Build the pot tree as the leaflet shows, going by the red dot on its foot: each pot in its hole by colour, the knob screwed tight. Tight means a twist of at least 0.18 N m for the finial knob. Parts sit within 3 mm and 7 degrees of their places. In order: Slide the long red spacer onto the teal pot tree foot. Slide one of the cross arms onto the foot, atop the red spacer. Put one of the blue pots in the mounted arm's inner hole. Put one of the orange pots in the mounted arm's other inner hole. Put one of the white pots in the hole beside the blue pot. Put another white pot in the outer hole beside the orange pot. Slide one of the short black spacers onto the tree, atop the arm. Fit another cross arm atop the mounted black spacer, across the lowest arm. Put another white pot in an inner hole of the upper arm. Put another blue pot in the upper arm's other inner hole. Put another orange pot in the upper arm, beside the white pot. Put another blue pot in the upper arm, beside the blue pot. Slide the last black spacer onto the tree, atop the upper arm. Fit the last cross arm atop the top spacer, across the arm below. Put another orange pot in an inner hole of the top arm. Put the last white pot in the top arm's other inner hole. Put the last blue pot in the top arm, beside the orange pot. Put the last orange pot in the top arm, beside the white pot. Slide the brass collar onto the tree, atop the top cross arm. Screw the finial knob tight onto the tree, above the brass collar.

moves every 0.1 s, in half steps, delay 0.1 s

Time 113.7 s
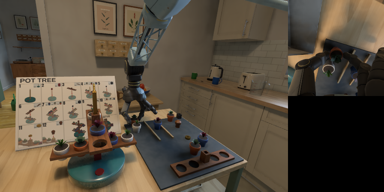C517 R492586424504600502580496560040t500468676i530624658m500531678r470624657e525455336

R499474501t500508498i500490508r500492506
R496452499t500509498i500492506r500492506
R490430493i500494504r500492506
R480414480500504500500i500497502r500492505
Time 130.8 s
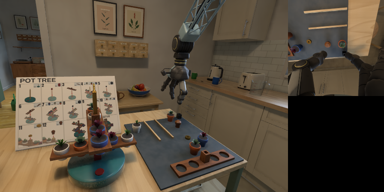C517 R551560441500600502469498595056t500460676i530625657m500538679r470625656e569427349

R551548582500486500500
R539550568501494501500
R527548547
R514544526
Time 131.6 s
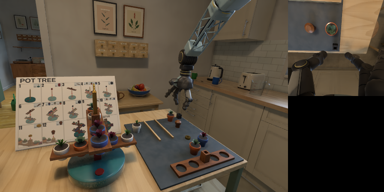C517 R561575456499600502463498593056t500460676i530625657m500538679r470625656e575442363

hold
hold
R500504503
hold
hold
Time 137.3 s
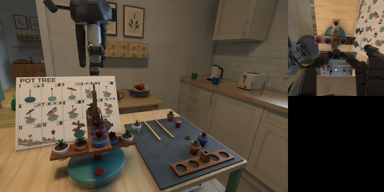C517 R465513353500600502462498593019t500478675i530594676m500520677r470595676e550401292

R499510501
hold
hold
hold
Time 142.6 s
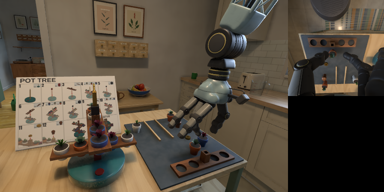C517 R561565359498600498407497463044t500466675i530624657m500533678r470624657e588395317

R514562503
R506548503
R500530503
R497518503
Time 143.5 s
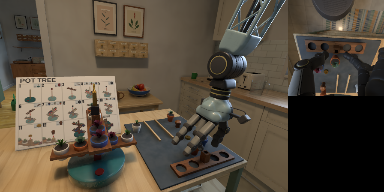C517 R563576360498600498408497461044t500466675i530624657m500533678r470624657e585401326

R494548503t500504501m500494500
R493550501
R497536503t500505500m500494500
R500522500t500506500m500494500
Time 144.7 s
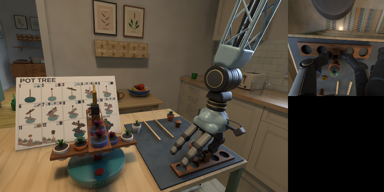C517 R562586360498600499408498461019t500477676i530619661m500520678r470619662e580408333

R499470501t500516494i500492506m500475490r500490508e517464455
R493448501i500492506r500493505e522450436
R483428500i500492505e530442420
R466414500i500492505m500475489r500497502e533438408
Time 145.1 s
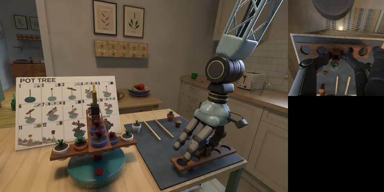C517 R560573359498600499408498461018t500478675i530610668m500520678r470607671e582401324

R451408498i500492505
R439408498i500492505
R435410497i500492505
R432412497i500491504
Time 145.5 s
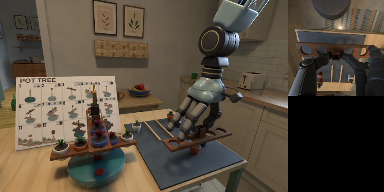C517 R549555359498600499408498461018t500478675i530602673m500520678r470606672e585392308

R426414497
R422418495
R422420495
R421422497
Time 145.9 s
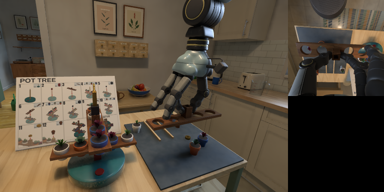C517 R534537357498600499408498461018t500478675i530595676m500520678r470606672e586388298

R418424497
R417428495
R415430497
R412430497
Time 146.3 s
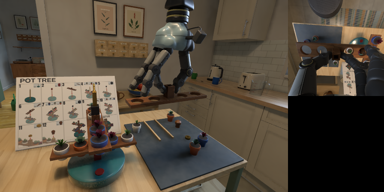C517 R517521356499600499408498461018t500478675i530595676m500520678r470606672e585387294

R410432494499498501500
R407438494
R405444495
R397452495
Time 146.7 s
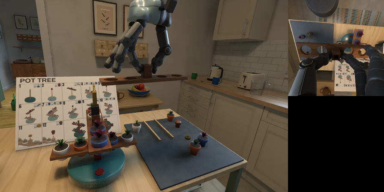C517 R495505355498600499408498460018t500478675i530595676m500520678r470606672e579389295

R393462494
R390478494
R393496494
R405516495
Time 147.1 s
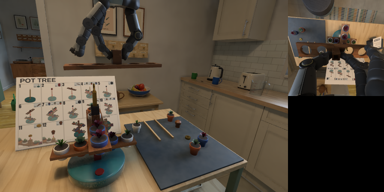C517 R476501353499600498408498460018t500478675i530595676m500520678r470606672e567395300

R425532495
R456540498
R482538501
R494528503
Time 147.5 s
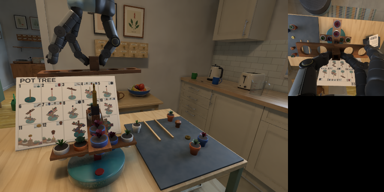C517 R465508352499600498408498460018t500478675i530595676m500520678r470606672e559400304

R497518503
R497510503
hold
hold
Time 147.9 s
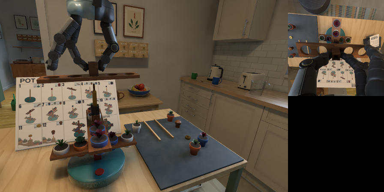C517 R465510352498600498408498460018t500478675i530595676m500520678r470606672e559400305

hold
R499504501
hold
R499504501499500501500
R497512506499500504500
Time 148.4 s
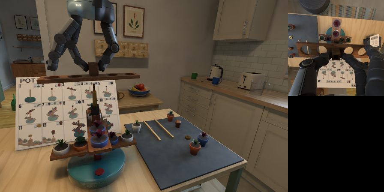C517 R465510352498600498408497460018t500478675i530595676m500520678r470606672e559400305

R497524508499500507500
R497536506
R497544503
R497548500
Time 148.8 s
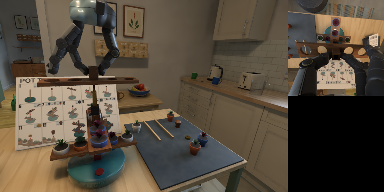C517 R465515353495600498408494460018t500478675i530595676m500520678r470606672e558401306

R497548503
R500548503
R499548501499500501500
R499542501
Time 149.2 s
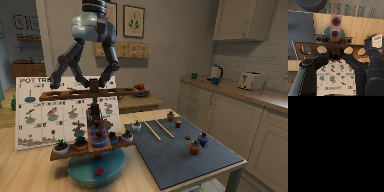C517 R465526353494600497408494460018t500478675i530595676m500519678r470606672e556404309

R499534501
R499524501
R499516501
R499508501
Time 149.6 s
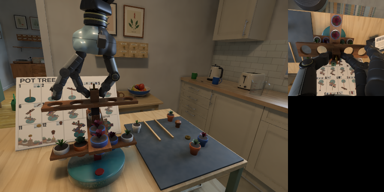C517 R465531353494600497408494461018t500478675i530595676m500520678r470606672e555405310

hold
hold
R499504501
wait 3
Rt500509497m500484494r500501499
R499506501499500499500t500501499m500497499r500501500
R499506501496498499500t500499500m500501500r500501500
R497504503496498499500
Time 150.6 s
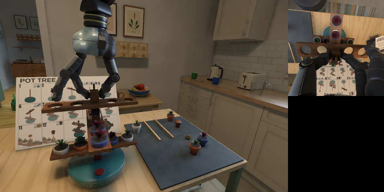C517 R465531353495600496409493460022t500476675i530595676m500521679r470606672e554405311

R497500503t500499500
R499492501t500499500m500500499
R499472501t500496500i500502499m500504500r500502499
R504452504t500491500i500513493m500509500r500508494
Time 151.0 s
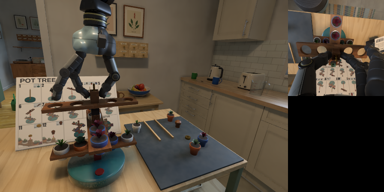C517 R465527353495600495409493460026t500474676i530596675m500524678r470606672e555405310

R528438511500502500500t500489500i500520489m500511500r500514489
R558438516499504499500t500488500i500518490m500511499r500511492
R583454522499510499500t500488500i500513491m500511500r500512490
R597480525500514497500t500489500i500511491m500511500r500508494
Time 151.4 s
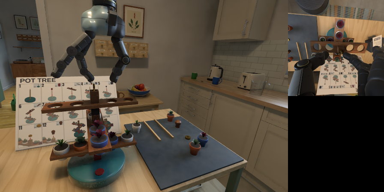C517 R476516355495600495407493463049t500462676i530615664m500535678r470619662e565398306

R600502527501518499500i500509493
R602512526501520499500t500496500m500504500r500503497
R602520526499520499500
R602528526499520499500r500501499
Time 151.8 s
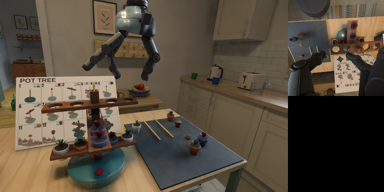C517 R497517360494600497403494476063t500456676i530625657m500542678r470624658e577392301

R599538526500520497500
R597542525500520497500
R595546524500520497500
R590552523501520499500
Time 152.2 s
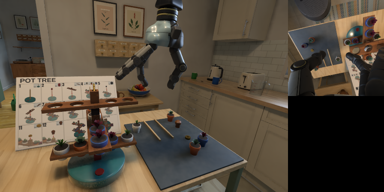C517 R518525364495600498401494491063t500456676i530624657m500542678r470625657e583390300

R586560522501520499500
R583566522501518499500
R578572522500518497500
R573576520501520499500
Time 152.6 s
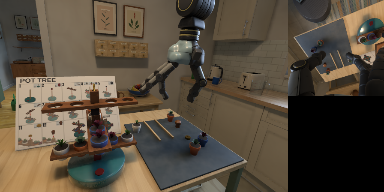C517 R536538368495600499400495505063t500456676i530624657m500542678r470625657e586390304

R569582519501520499500
R566586516501520499500
R561590516501518499500
R554592514501514499500
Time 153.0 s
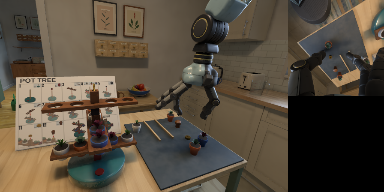C517 R551556371496600500402496519063t500456676i530624657m500542678r470625657e585395314

R540586512
R527576507
R513558504501502499500
R503542503
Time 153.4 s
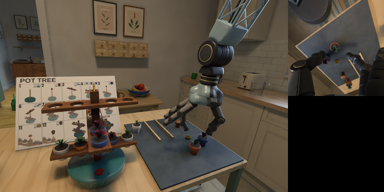C517 R557571373496600500403496523063t500456676i530624657m500542678r470625657e582402325

R499528501
R499518501
R500510503
hold
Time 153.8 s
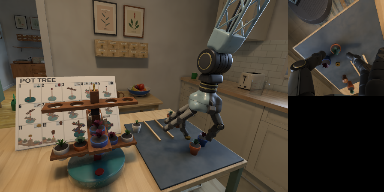C517 R557575373497600501403496523063t500456676i530624657m500542678r470625657e581404328

hold
hold
R499526501499500501500t500502500m500498500
R497548503t500505500m500495500
R497558503
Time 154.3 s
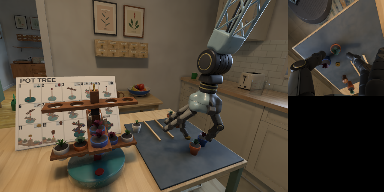C517 R557578373496600500403496523062t500456676i530624657m500542678r470625657e580407332

R497548503501498501500t500505500m500495500
R497532500t500505500m500495500
R499520501t500505500m500495500
Rt500505500m500495500
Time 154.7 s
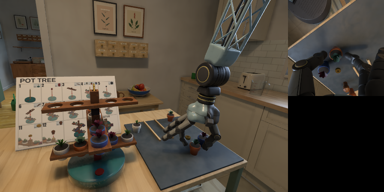C517 R557586373495600501403495522051t500462676i530624657m500535678r470625657e578411337

Rt500505500m500495500
Rt500505500m500495500
Rt500505500m500495500
R500500503t500501500m500498500
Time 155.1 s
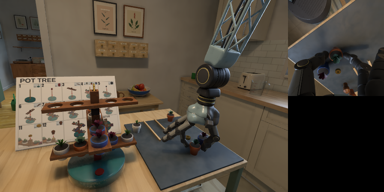C517 R557587373495600501403495522041t500466676i530624657m500531678r470625657e578411337

R500496503t500504499i500499501m500493498r500498502
R499486501t500507498i500495504m500488496r500493506
R496472501t500509497i500491508m500486495r500493506
R493446501m500487496r500492506
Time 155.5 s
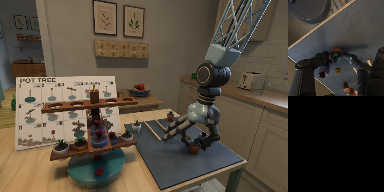C517 R557584373495600501403495522039t500467676i530621660m500529678r470621660e579409335

R489426500499502499500t500510497i500492506m500486496r500492506e520440421
R472412497499510499500t500509498i500492506r500492506
R451406493499518499500i500492505r500492505
R435408488499526499500i500492505r500492505
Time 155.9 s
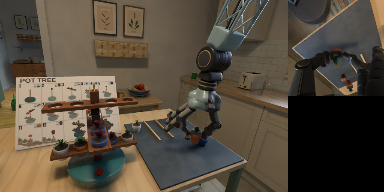C517 R553568372495600501404495527038t500467676i530612668m500529678r470612667e580399320

R428412487499532499500i500495503r500492505
R422418487500534500500i500494503r500492505
R418422488500534500500i500495503r500492504
R417424487497534500500
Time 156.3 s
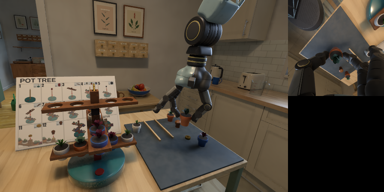C517 R538549369496600502412495548038t500467676i530603672m500529678r470602673e577393305

R415424485497536500500i500495502r500496502
R412426485500534500500i500497501r500496502
R412428485500534500500
R410432485500534500500i500496501
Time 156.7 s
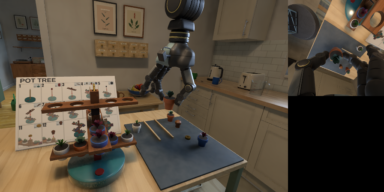C517 R520532366497600503427496569038t500467676i530598675m500529678r470596676e575391296

R407436485499534499500
R402444484499534499500
R397454481499534501500
R391474481499530501500
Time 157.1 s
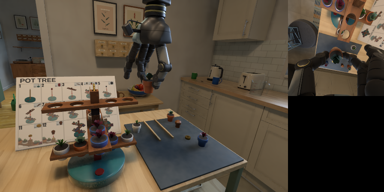C517 R501519362498600503447497585038t500467676i530594676m500529678r470595677e568392292

R391494481500526500500
R404520485500516500500
R427538488500508500500
R459544496
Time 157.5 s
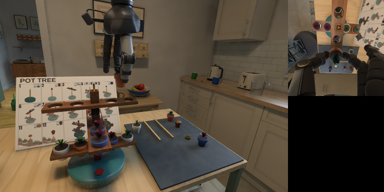C517 R480519358500600503461497592038t500467676i530594676m500529678r470595677e556398294

R482542498500500503500
R496530501
R500518503
R500510503
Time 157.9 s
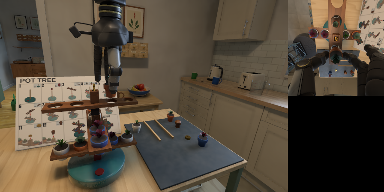C517 R477525358499600503462497592038t500467676i530594676m500529678r470595677e553400295

hold
hold
hold
R499518501t500508498m500489497
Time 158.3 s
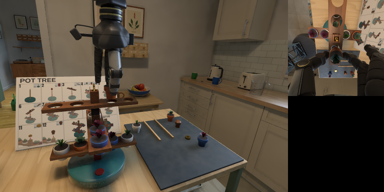C517 R477526358498600503462496592038t500467676i530594676m500529678r470595677e553400295

R497532500t500507498m500490498
R496540501t500506498m500491498
R497538503t500506499i500501500m500492499r500501499
R499528501t500505499i500503499m500492498r500502499
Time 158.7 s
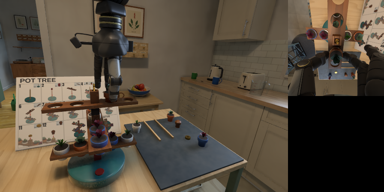C517 R476534357499600503462496592039t500468676i530595676m500530678r470595676e550402297

R499518501i500504499r500504498
R499512501i500505498m500492498r500505498
R499512501i500504498m500493498r500505497
Rt500504499i500504498r500505497
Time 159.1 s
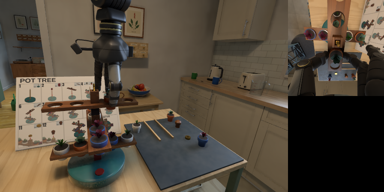C517 R476535357498600503462496592039t500467676i530600674m500530678r470599674e549403297

Ri500504498r500504497
Ri500504498r500504498
hold
R497504503
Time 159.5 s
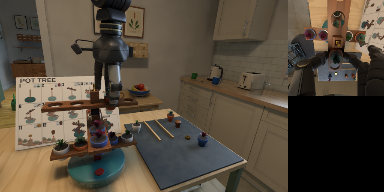C517 R476535357498600503462496592039t500467676i530604672m500530678r470605671e549403297

hold
hold
hold
R497504503
hold
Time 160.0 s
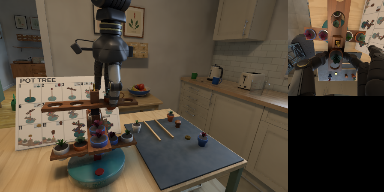C517 R476535357498600503462496592039t500467676i530604672m500530678r470605671e549403297

hold
hold
Rm500494499
R500508503t500502500m500497500
R500510503500500503500t500499500m500499500
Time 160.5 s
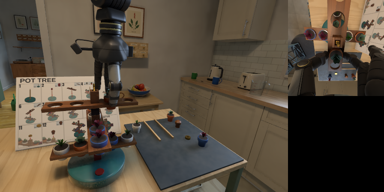C517 R476535357498600503462496592040t500467676i530604672m500530678r470605671e549403297

Rm500501500
R499508504500500503500t500499500
R499504504499500501500t500499500m500501500
R500496506t500498500m500502500
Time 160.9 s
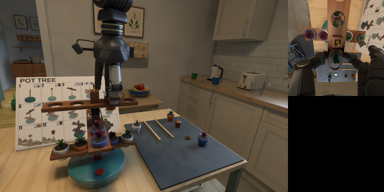C517 R477535357496600503462496592042t500466676i530604672m500531678r470605671e550402297

R508482514t500494500i500503499m500507500r500502499
R523466526t500490500i500511493m500510500r500511493
R545464548t500490500i500514490m500510500r500514490
R560476572500502500500t500494500m500506500r500514489
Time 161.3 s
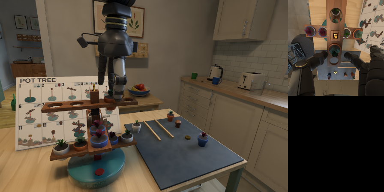C517 R481529362496600503462496592058t500458676i530613666m500540678r470613666e555400298

R565504588i500510492r500510492
R558526592499504499500i500507494r500507495
R548546591500506497500
R539556591501506499500
